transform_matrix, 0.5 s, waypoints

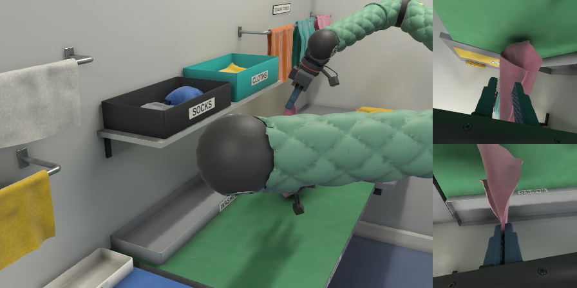R 658 -143 318, 42 7 -90, -17 99 -1, 3. L 573 -4 140, 19 -88 -43, 98 21 0, 24. Base. Camera 206 1148 684, 46 -82 -34, -88 -48 -1
right matrix: -0.891 -0.168 0.421 0.658 -0.155 0.986 0.066 -0.143 -0.426 -0.007 -0.905 0.318; gripper: 0.003
left matrix: -0.092 0.977 0.192 0.573 0.417 0.213 -0.884 -0.004 -0.904 -0.001 -0.427 0.140; gripper: 0.024
base: 0.000 0.000 0.000

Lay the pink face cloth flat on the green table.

right matrix: -0.891 -0.170 0.421 0.659 -0.156 0.985 0.066 -0.143 -0.426 -0.007 -0.905 0.318
left matrix: 0.047 0.992 -0.116 0.621 0.360 -0.125 -0.925 -0.011 -0.932 0.002 -0.363 0.131
